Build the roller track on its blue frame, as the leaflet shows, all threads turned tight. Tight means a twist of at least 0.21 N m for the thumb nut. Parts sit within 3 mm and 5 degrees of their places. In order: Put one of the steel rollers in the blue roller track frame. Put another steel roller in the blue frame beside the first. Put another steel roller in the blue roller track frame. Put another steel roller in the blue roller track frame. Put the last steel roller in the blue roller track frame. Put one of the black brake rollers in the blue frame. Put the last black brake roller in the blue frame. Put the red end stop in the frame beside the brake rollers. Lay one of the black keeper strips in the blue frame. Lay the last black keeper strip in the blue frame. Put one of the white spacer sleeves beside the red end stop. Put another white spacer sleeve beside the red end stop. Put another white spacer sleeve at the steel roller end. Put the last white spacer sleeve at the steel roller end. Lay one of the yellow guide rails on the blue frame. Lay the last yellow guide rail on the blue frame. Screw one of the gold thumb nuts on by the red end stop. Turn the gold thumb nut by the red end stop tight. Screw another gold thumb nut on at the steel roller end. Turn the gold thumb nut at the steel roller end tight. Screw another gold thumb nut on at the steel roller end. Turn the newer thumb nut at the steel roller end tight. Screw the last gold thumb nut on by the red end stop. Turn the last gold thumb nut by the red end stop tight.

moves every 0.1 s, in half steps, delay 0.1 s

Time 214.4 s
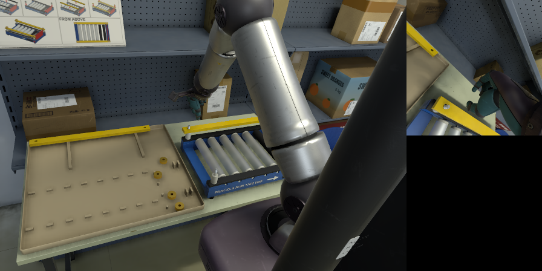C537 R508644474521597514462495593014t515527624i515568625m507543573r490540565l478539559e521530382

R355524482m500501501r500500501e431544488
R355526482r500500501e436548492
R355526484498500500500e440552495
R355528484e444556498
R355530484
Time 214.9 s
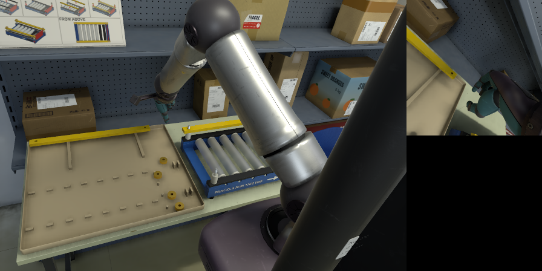C537 R480649471522597514462495593014t515527624i515568625m507544574r490540566l478539559e508538380

R357530482
R357530482500498500500
R357530482
R357532484
R357534484500500500500
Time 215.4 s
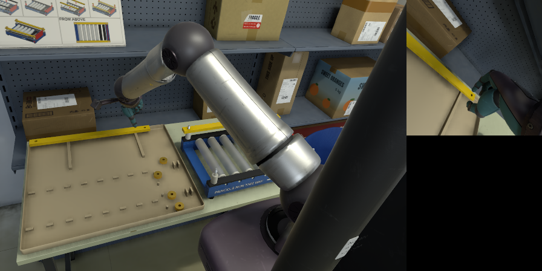C537 R452656468522597513462496592014t515527624i515568625m507544574r490540566l478539559e499550381

R361534485
R365534486500500500500
R381530486
R403526487
R437522490
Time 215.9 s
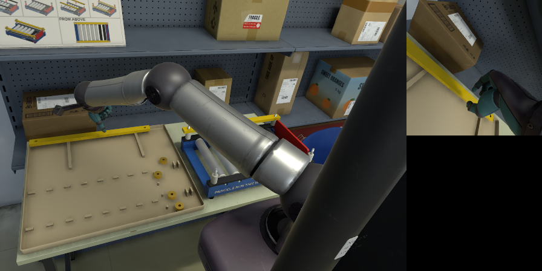C537 R427662465523596513462497592014t515527624i515568625m507544574r490540566l478539559e491572384

R466518495
R486510498
R496504499
hold
hold
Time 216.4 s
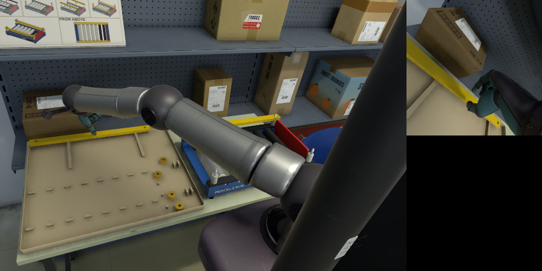C537 R419665464523596513462497592014t515527624i515568625m507544574r490540566l478539559e488585384

hold
hold
hold
R504496499
hold
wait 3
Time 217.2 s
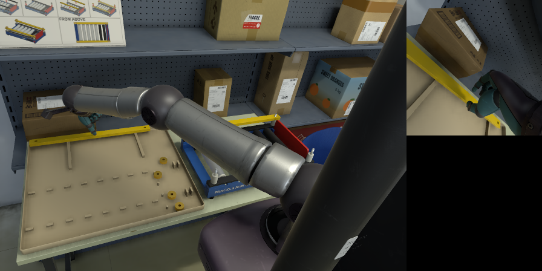C537 R419665464523597513461497592014t515527624i515568625m507544574r490540566l478539559e488585384

R504506499
R502514498
R502520500
R502520498
R505514495
R508508487
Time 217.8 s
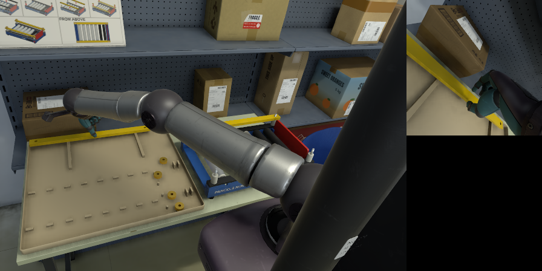C537 R419668465523596513461497592014t515527624i515568625m507544574r490540566l478539559e488588384

R509502481
R509498479
R510498477
R511498479
Ri499498500
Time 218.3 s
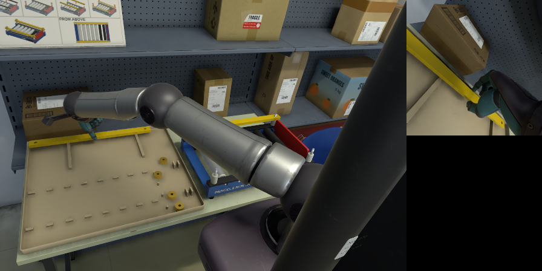C537 R420669461523597513461497592014t515527624i515568625m507544574r490540566l478539559e488584383

R507498491
hold
hold
hold
Ri500499500
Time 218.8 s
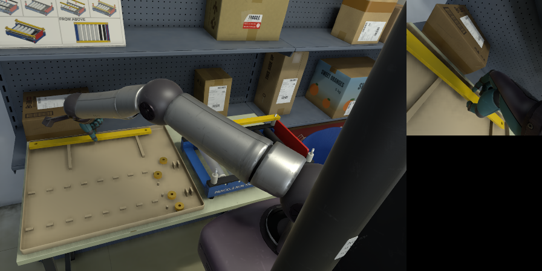C537 R420669460523597513461496592014t515527624i515567626m507544574r490540566l478539559e487581382

hold
hold
R502498502498502500500
R501498506
hold
R501500504
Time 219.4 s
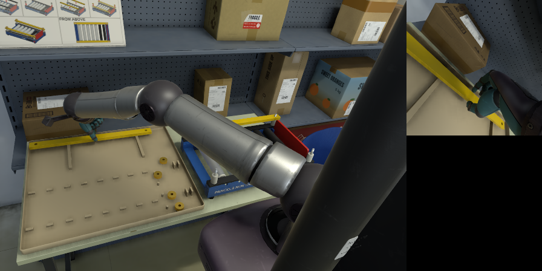C537 R420669461523597512462497593014t515527624i515567626m507544574r490540566l478539559e488582383

R502508500i500501500
R502514498
Rt500500501
R502508498t500499501i500494500
R502500498
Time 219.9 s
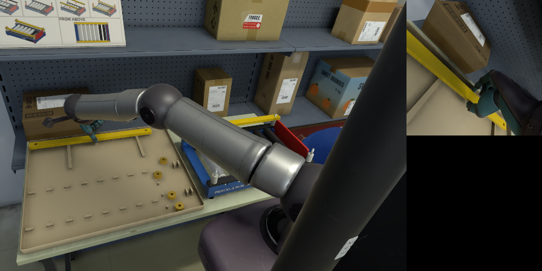C537 R420671461523597512462498593015t515526624i515567626m507544574r490540566l478539559e488584383

Rt500499500i500494500
Rt500504499
Rt501512497i502491497m500500499r500500499l500500499
Rt502520495i503484494m500500497r500500497l501500497
Rt502522493i503480492
Rt502521494m500500497r500500497
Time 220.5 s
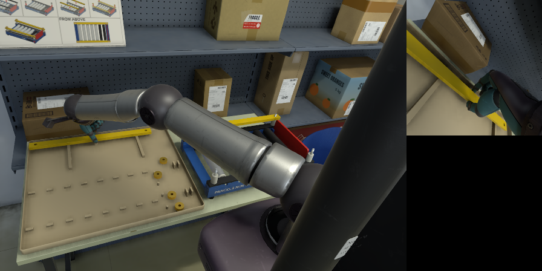C537 R420672461523597512462498593011t515527624i516562625m507544572r490540564l479539557e488584383

Rt502521494m500500497r500500497l500500498
Rm500500497l500500498
Rm500500497r500500497l500501498
R502492498
R502478498m500500497r500501497l500501498
R502456498
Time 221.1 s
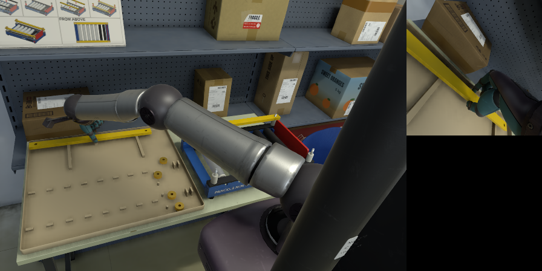C537 R420672461523597512462498593010t515528624i515562625m507544568r490540560l479540554e488584383

R507424497m500500497r500501498l500501498
R515398496
R542386490m500501497r499501499l500501498
R569386482
R601400475
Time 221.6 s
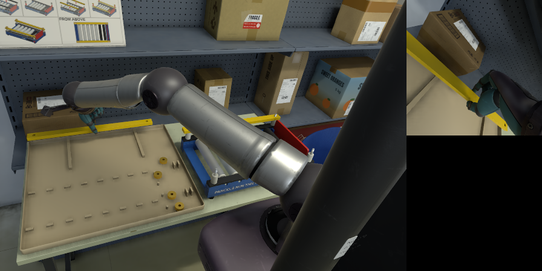C537 R422659461523597512462497593010t515528624i515562625m507544564r490541557l478542552e490572383

R622416470r500501499e556348464
R634434468500500500500
R641448465
R647458464
R649464464e559404454
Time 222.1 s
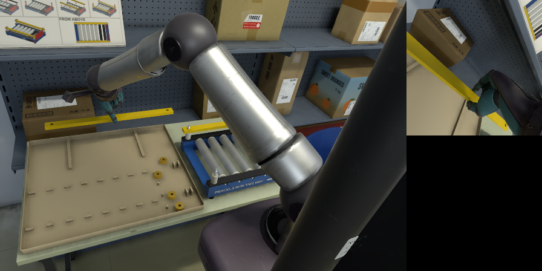C537 R443643456522597513462497592011t515528624i515562625m507545563r490542556l478542551e500543376

R651470464e558416452
R649476462e554426452
R649480462e552434451
R649482462e548442453
R649484462498498500500e542450450
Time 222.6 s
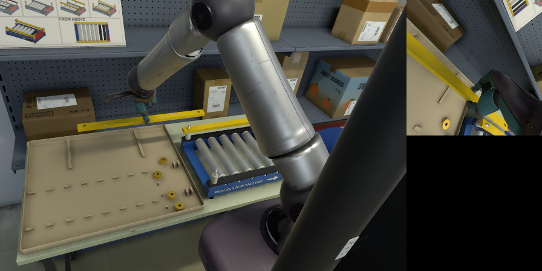C537 R471637449522597513462497592011t515528624i515562625m507545563r490542556l478542551e511526367

R649488462e532458448
R649490462e517470444
R647494462
R647496462
R647496462
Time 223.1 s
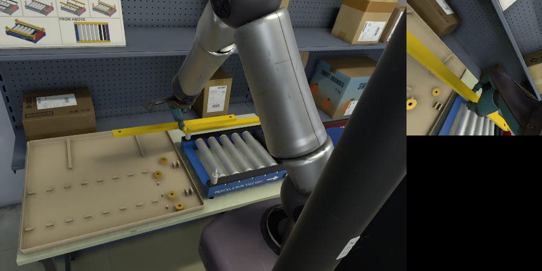C537 R499635443522597513461497592011t515528624i515562625m507545563r490542556l478542551e516519356

R649494462500500498500
R651494464
R651494466
R651498466e490516529
R651500464e503510549
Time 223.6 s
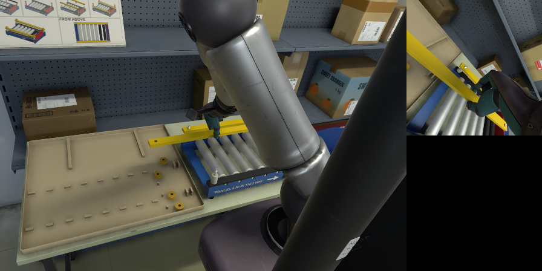C537 R527635436523597512461498592011t515528624i515562625m507545563r490542556l478542551e506523347

R651502464e514508567
R649504464500500500500e522510582
R647506464e532514594
R633508465e538514595
R614510471
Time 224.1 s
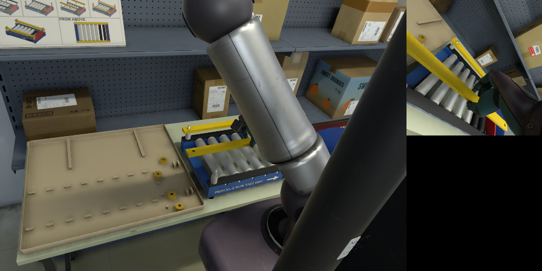C537 R556636429523597513461497592011t515528624i515562625m507545563r490542556l478542551e508525360

R580516480
R550524487
R525526494
R511524496
R505516497
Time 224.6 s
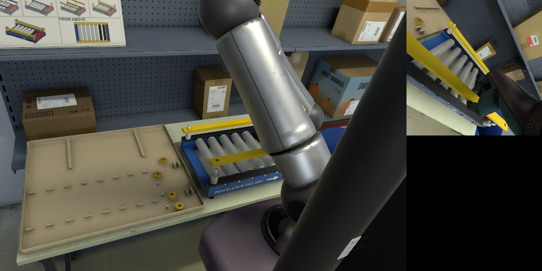C537 R570639426523597512461497592011t515528624i515562625m507545563r490542556l478542551e513529374

hold
hold
hold
hold
hold
hold
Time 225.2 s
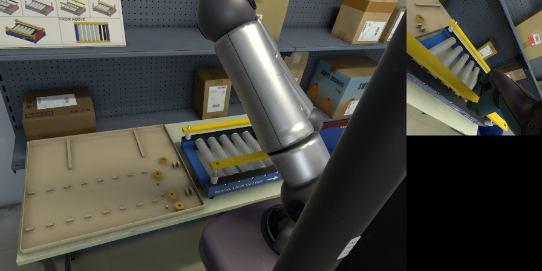C537 R571641426523597512461498592011t515528624i515562625m507545563r490542556l478542551e512531377

R500500500
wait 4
R502502498
R503506496
R503510496500498502500
R503512496
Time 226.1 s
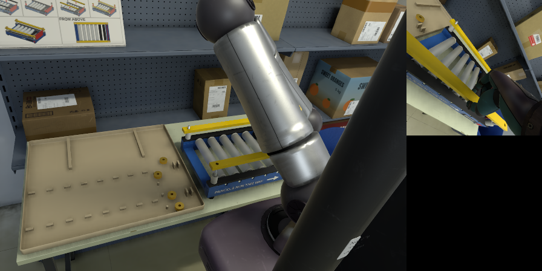C537 R571642426523597512461498592011t515528624i515562625m507545563r490542556l478542551e512532377

R502514498
R500514498
R500514498
R502514498
R502512498500500502500
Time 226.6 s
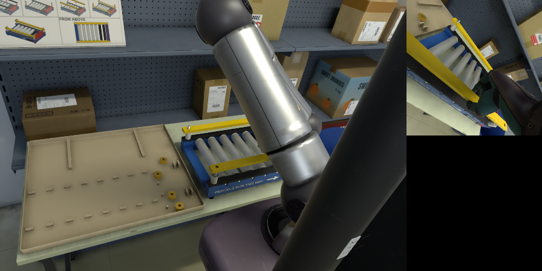C537 R571645425522597512460497592011t515528624i515562625m507545563r490542556l478542551e512534381

hold
hold
hold
hold
R500502500
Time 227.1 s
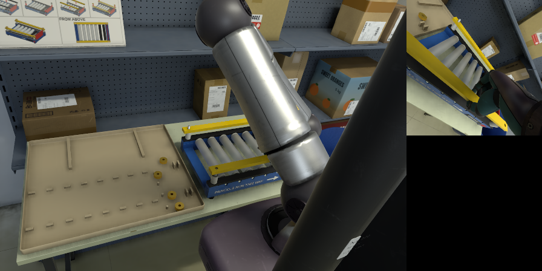C537 R571646425521597512460497592011t515528624i515562625m507545563r490542556l478542551e512536383

R500506500500502500500
R500510500
R500512498
R501514496
R501514496
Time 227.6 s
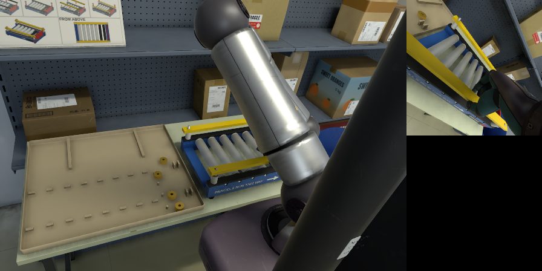C537 R571648425522597512461497592011t515528624i515562625m507545563r490542556l478542551e512537383

R502498498
hold
hold
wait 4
R502500498
R505500497
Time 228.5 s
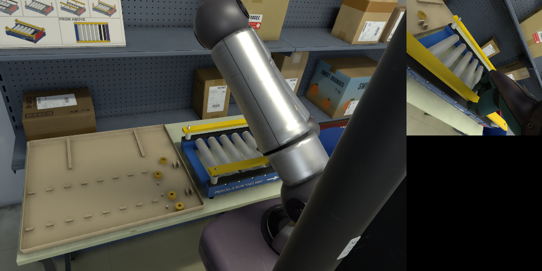C537 R571648425522597512461497592011t515528624i515562625m507545563r490542556l478542551e512537384

hold
R505502497
hold
R502504498
R500504500
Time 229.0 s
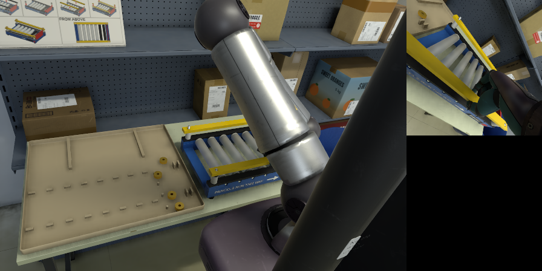C537 R571648425522597512461497592011t515528624i515562625m507545563r490542556l478542551e512538384

R500508500
R500508502
R500510502
R500508500
R500508498
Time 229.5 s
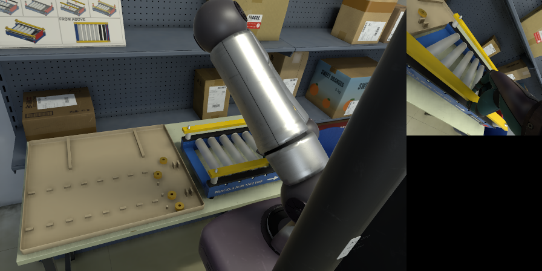C537 R571650426522597512461497592011t515528624i515562625m507545563r490542556l478542551e512540386

hold
R502504498
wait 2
R502500498t501518495i503483494r500501500
Rt500508498i501493498
Rt500499500i500501500r500499500
R500498498t500497500i500503500r500499500
R500490498t500495500i500504500
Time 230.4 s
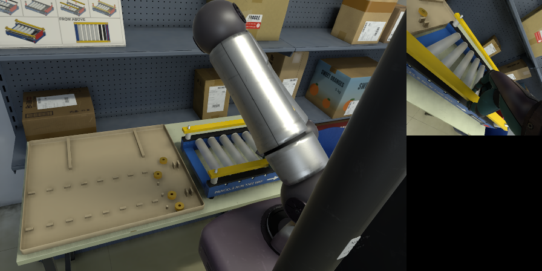C537 R571651425522597512461497592012t515527624i515563626m507545563r490543556l478542551e512541387

R502482498t500495500i500506500m500499504r500500503l500499503
R502476498t501498500m499499506r500499504
R502476498t501501500i500503500l501498506
Rt500502500m499500506r500499506l500499503
R502490498m500500505
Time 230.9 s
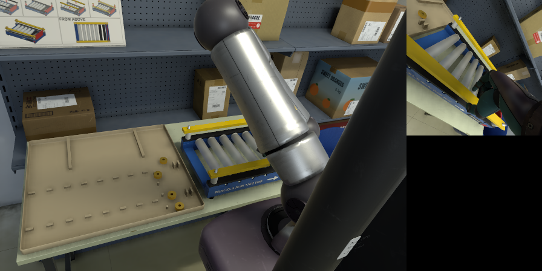C537 R571648425522597512461497592019t515523624i515570626m506544568r490541560l478541554e512538384

Rm500500505r500500504l501499503
Ri500499500r500500502
Rr500500502
Rm500500501l500500502
hold
Rt500496501i500505501m500500505
Rt500486502i502515502m499505523
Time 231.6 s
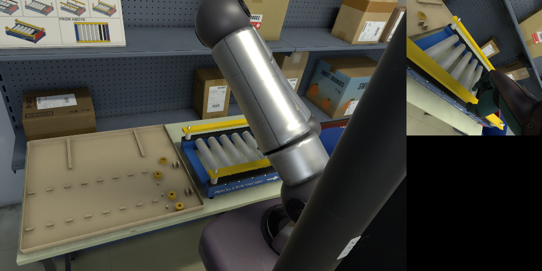C537 R571647425522597512461497592018t515524624i515570626m506544574r490540566l479539559e512537383

Rt500473501i505528500m498528544
Rt500470498i505529498m497551545
Rt500477496i506519497m500556527
Ri504510498m502534508
Ri503503499m503518500
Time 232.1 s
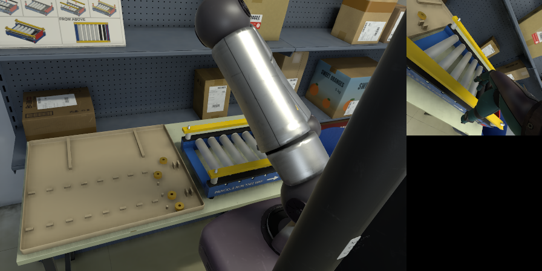C537 R571647425522597512461497592088t515493624i521603625m504588625r490540566l479539560e512537383

hold
hold
hold
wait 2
R500488500t500504502i500497501m500496500
R494478501t500510502i500499500m500498500
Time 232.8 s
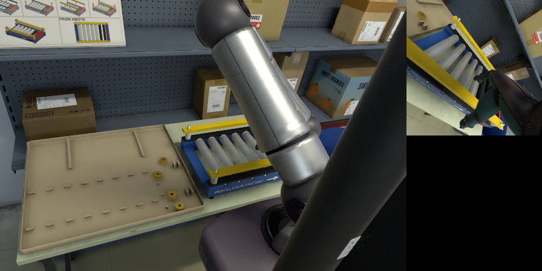C537 R571647425522597512461497592096t515488623i524604625m506606625r490540566l479539560e512537383

R473474504500498502500t500516503i500496501m500496500r500500498l500500498
R446478508497496504500t500513501i500492500m500491500r499500500l501500500
R413484515495492505500t500510500i500493499m500488500r499500500l501500500
R386488521495490507500t500507499m500488500r500500501l500500501
R367490524493488509500t500508499i500494499m500488500
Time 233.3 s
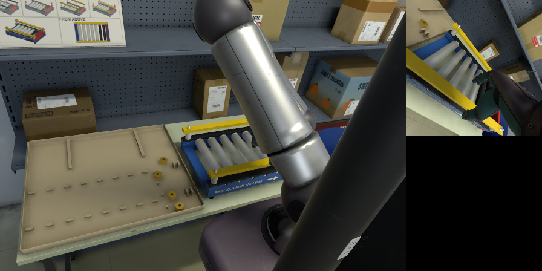C537 R565644427520597511459498591075t515504625i523593627m506596625r490540566l479539559e510532375

R359494525492488511500t500510500i501490500m500488500
R354496527492488511500t500511500i500489500m500488500
R352500526494488511500t500510500i500489500m500488500
R352506526494486511500t500507500i500488500m500493500
R352510526494486511500t500502500i500495500m500495500
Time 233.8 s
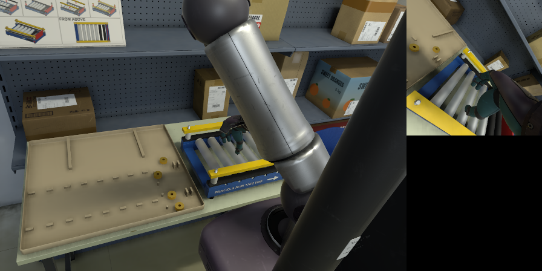C537 R538643431513599508452500588046t515518625i523580626m506578625r490540566l479539560e507527361

R354516527492486511500t500502500i500494500m500497500
R354522527492488511500t501505499i500497499m500495499r500500499l500500499
R358532527492488511500t500500499i500499500m500499500r500500499l501500500
R361542525494488511500t500501500i500499500r499500500
R369558523494488511500t500498500m500501500r500500501
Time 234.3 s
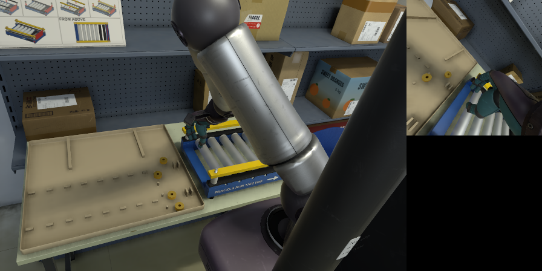C537 R509646437506600504445500583032t515524624i524571625m506570625r490540566l479539559e503529359

R384574519495490509500
R413582515495492507500
R444580510
R471564506
R488544502
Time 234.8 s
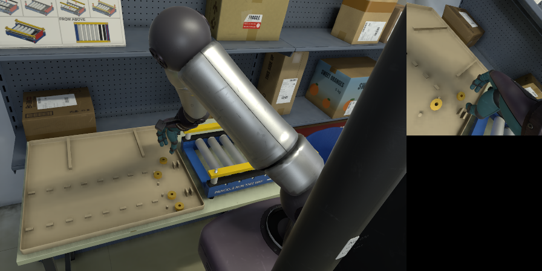C537 R488660440501600500439501580034t515522624i524571626m506571625r490540566l479539560e494541364

R496524499
hold
hold
hold
hold
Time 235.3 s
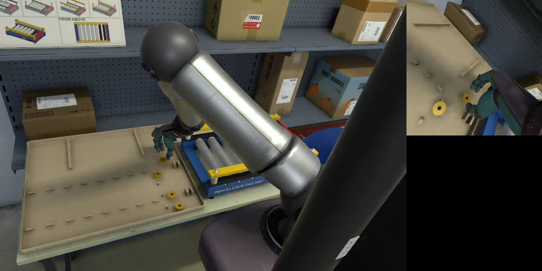C537 R486666441500600500439500579034t515522624i524571626m506571625r490540566l479539560e491547366

R502508498
R502520498
R502530498
R502534498
R502532498
R502528498
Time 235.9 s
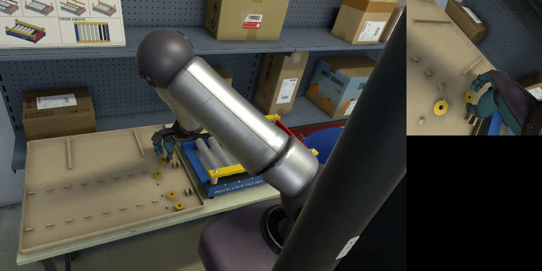C537 R486669441500600500439500579034t515522624i524571626m506571625r490540566l479539560e489550366

R502518500
R502510500t500504500i500495500m500496500
R502504500
R502502498i500494500m500496500
R502502498t500503500i500494500m500496500
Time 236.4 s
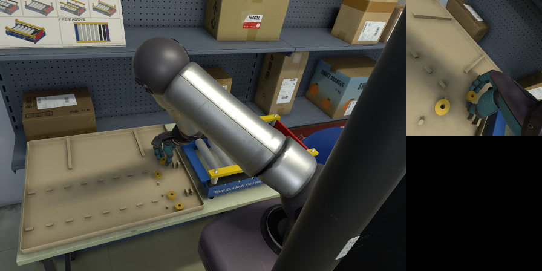C537 R486673441500600500439500579027t515525624i524567626m506568625r490540566l479539560e488554367

Rt500503501i500494500m500496501
Ri500499499m500496500
R502498498t500498500i500500499m500495500
R502486498m500494500
R502468498t500508498i500496499m500498499r500500499
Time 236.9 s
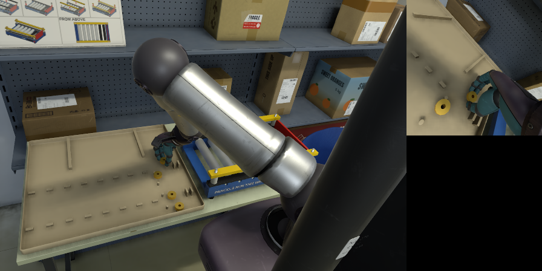C537 R486673441500600500439500579023t515525625i524564625m506563626r490540566l479539560e487554367

R502440500t501515497i499494499m500498498r500500497l500500498
R502414500t500512498i499496500m500500499l500500497
R502392500t501510498i499495499m500496498r500500497
R502378498t501510498i499494499m500494498r500500497l501500497
R502376498t502511497i499493498m499493497r500500497
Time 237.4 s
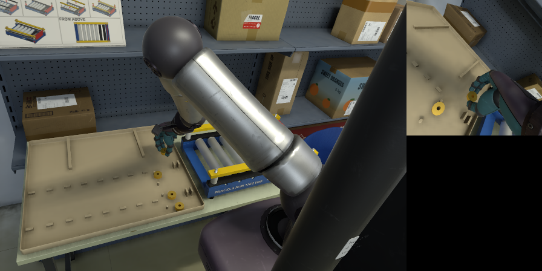C537 R486660441500600500439500579021t515528624i524563626m507564626r490540563l479539557e492544365

R504384499t502513497i499493498r500500497l501501498
R504404499t502515496i499492497m499493497r500500497l500500498
R504428501l500500498
R502456500r500501497l500500498
Rl500501498
